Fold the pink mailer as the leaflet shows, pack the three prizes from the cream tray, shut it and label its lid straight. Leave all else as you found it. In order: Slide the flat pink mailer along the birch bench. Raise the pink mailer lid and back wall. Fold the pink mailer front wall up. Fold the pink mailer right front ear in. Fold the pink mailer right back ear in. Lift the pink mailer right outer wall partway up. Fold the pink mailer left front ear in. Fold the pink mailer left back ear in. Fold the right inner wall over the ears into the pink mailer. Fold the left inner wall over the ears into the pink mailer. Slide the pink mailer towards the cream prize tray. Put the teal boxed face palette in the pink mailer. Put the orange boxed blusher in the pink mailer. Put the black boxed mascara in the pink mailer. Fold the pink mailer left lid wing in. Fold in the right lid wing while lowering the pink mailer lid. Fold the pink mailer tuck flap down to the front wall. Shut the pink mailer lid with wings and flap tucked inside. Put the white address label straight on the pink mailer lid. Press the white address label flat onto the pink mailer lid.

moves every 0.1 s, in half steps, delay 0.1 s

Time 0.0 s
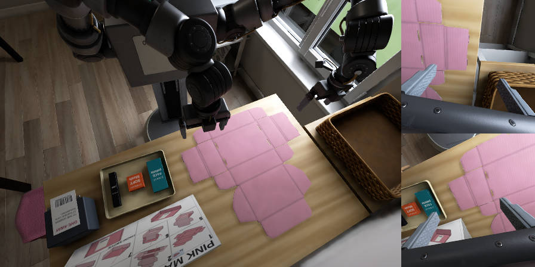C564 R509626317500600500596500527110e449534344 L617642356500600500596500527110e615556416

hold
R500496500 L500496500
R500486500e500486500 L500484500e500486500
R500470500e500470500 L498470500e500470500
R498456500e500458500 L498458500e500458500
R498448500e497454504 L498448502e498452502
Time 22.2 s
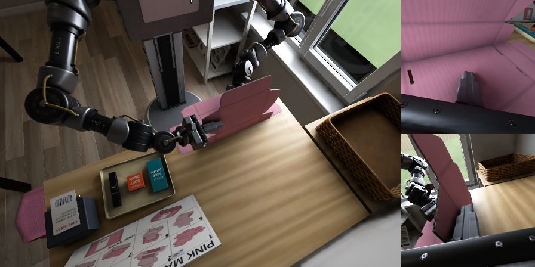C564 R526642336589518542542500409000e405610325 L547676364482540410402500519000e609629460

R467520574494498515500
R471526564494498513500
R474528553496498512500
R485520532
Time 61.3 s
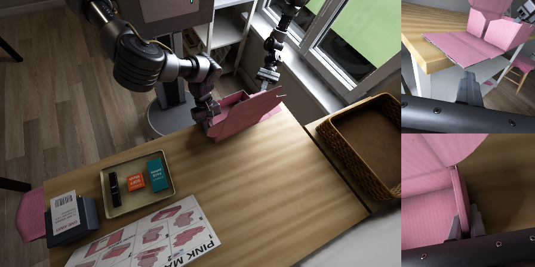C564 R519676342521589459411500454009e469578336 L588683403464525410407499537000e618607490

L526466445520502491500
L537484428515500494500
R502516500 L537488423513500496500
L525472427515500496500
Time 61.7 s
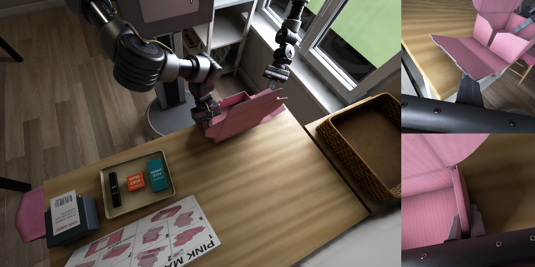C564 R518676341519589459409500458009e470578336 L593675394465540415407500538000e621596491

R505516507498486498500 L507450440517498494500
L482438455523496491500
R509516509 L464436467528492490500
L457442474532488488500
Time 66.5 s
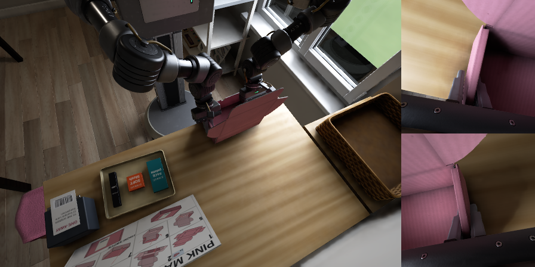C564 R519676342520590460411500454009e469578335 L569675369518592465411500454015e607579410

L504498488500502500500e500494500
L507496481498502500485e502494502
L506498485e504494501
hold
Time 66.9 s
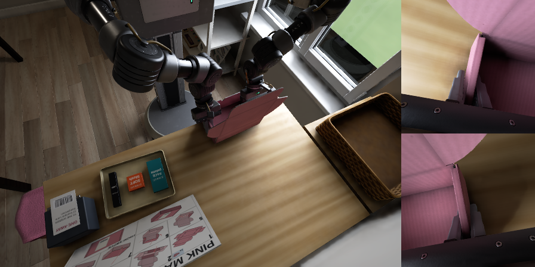C564 R519676342520590461411500454009e469578335 L569675367518592464411500455015e607579410

hold
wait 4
L500504498498502498506
L500512498493502495500
L500518498489502494500
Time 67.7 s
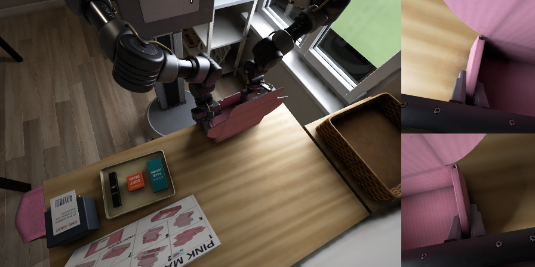C564 R519676342520590460411500454009e469578335 L570675367518592464411500455009e607578410

L500524498485500492500
L500526502489502494500
L499526504
L499528504
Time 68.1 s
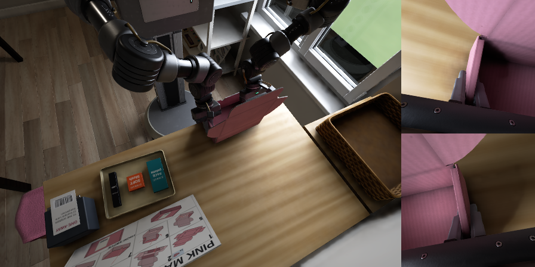C564 R519676342520590461411500454009e469578335 L570675366522588458411500455010e606580409

hold
hold
hold
L499528504
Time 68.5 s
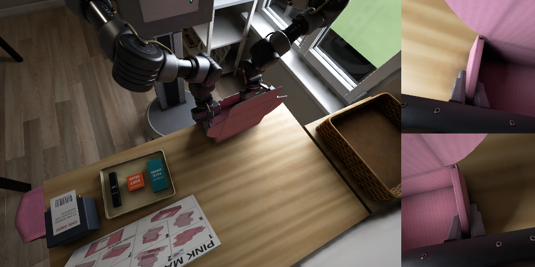C564 R519676342520590461411500454009e469578335 L570675366521588458411500455009e606581410

hold
hold
hold
R498510498500498502500 L500516502498500500490
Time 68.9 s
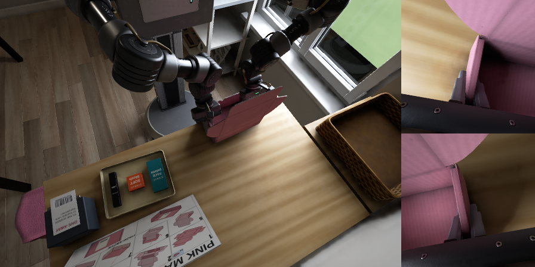C564 R519676342520590461411500454009e469578335 L570675366521588458411500455009e606581410

R497506493504498503500 L496506497502500500500
R485504478506500503500 L487502480
R471504463 L475502462500502500500
R464504456504504503500 L469502451500504500500
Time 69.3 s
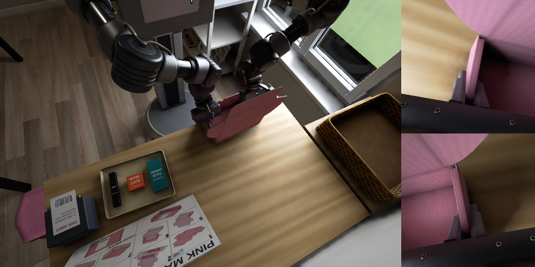C564 R518676340520590461411500454009e467578334 L569675365521589459411500454009e605580408

R464506456 L469504451
R466506457504504503500 L470504453500504498500
R466506457 L470504453
R466506455 L469504451498504500500
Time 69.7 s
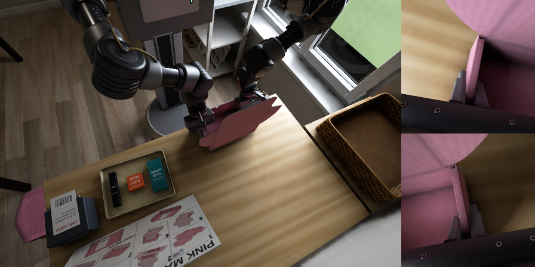C564 R512676332519590461410500456009e458577329 L563675355520589459410500456009e598581401

R468506457504504503517 L470504453498504500517
R478506473 L482504471
L494504489
hold
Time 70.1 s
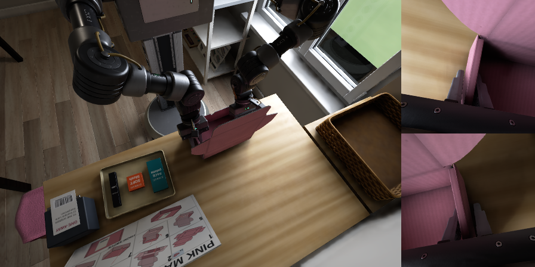C564 R505676324518591462410500457026e451576325 L557676347520589459410500457024e593582396

R502498502 L502498500
R497476508e504474503 L499474504502500500500e500474498
R494450515502500502500 L497444508504500503500e502446498
R491436521504498503500 L494426513506498503500e500436498
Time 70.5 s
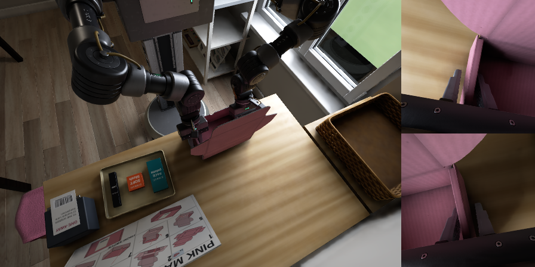C564 R505675324518591462409500458026e450574325 L557674347519589459409500458026e592580395

R489434523504498503504 L495428518507496505497
R484436516506500503500 L501438524512488518500
R475446508508500503523 L511454534517476535500
R457462490513500506500 L520468541519466549497
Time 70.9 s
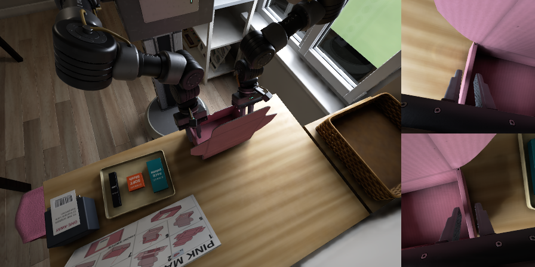C564 R502661328516592465410500457027e449563325 L556659351515592465411497454023e595568398

R437480473517500509525 L524478544520460555494
R425496459519502509500 L522482542522458558500
R423504446515502508508 L519482535522456560500
R429514433509504505500e425502487 L518480529522456560500
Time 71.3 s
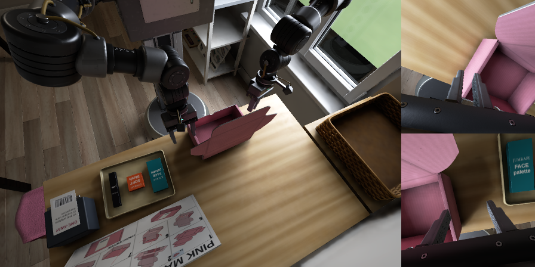C564 R491655323511596475410500457066e434558321 L561653359486597479433475430017e610568415

R436522424506506503505 L521480525522456560497
R445526421502506500500 L519480521520458557500
R445530417502508500504 L519480519520458557500
R446528415500508500500 L518478515520458559500
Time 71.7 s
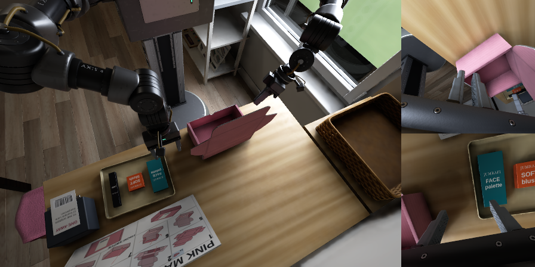C564 R477659308508598480408500460076e419561319 L565649365452586483471467410014e620575433

R447528422500506502500 L520476515522456560500
R467516451498504500500 L520476513522456560500
R488506482498502500500 L522476513520458557496
L524476514520458557500
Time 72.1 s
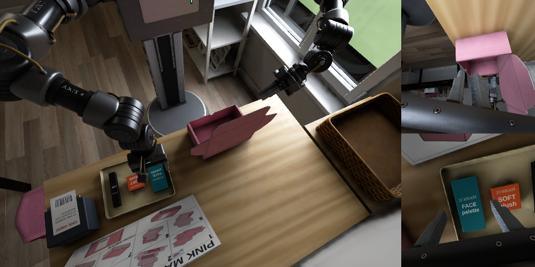C564 R467665293507598480407500464080e411565318 L569644368426563475514478403014e624583448

L525476512520460555500
L515484506513474536500e501520547
L506494503
hold
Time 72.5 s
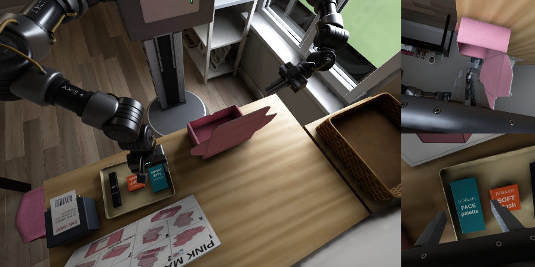C564 R467665293507598479407499464080e411565318 L574640370416539461543501410010e625591461

hold
hold
hold
hold
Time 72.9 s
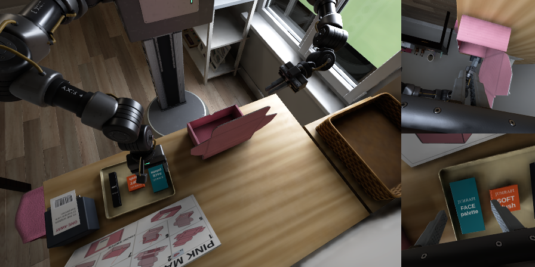C564 R467665293507598480407499465080e411565318 L573639370416538461543501410010e625590461

hold
hold
hold
hold
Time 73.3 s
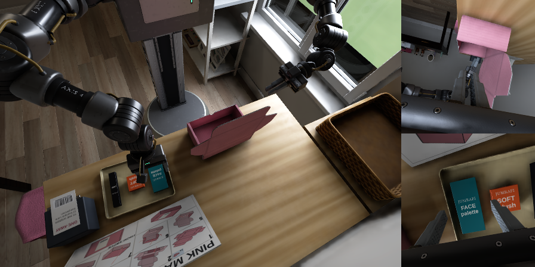C564 R467665293507598480407499465080e411565318 L573639370416538461543501410010e625590461

R498498502 L498498502
hold
hold
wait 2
R502524502498502498497
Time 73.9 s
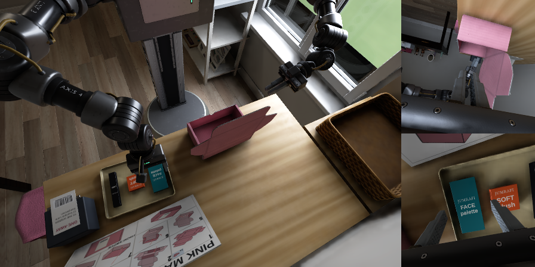C564 R467664293507598479407499464080e411565318 L573639370416538461543501410010e625590462

R501546504496502497500
R500550502
R502538500498500498497e506520499
R502530502
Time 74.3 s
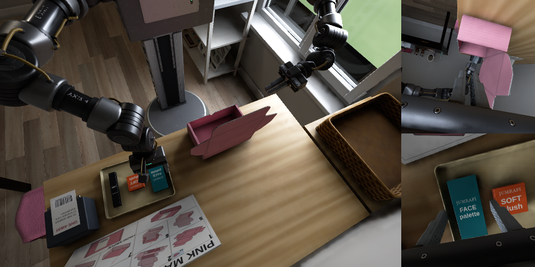C564 R467672294508597478406500465077e411570318 L573639370416538461543501410010e625590462

R502524502498500500497
R498516500
R496514499500500502497
R496514499502500502500
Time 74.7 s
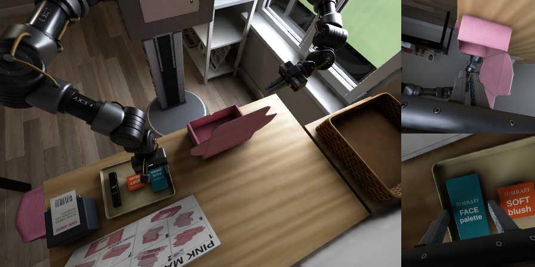C564 R468675294509597477406501465071e412572318 L573639371416538461543501410010e625590461

R494514499501500504497
hold
R494512499499500504497
hold
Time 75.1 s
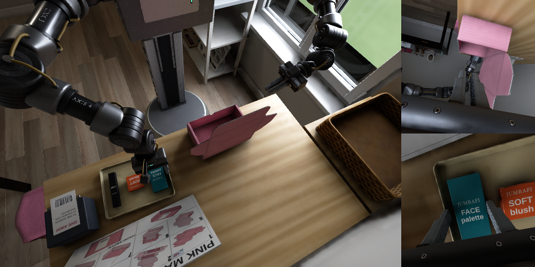C564 R468675294510597478406502465065e412573318 L573639370416538461543501410010e625590462

R492512499499500504497
hold
R492512499499500506497
hold
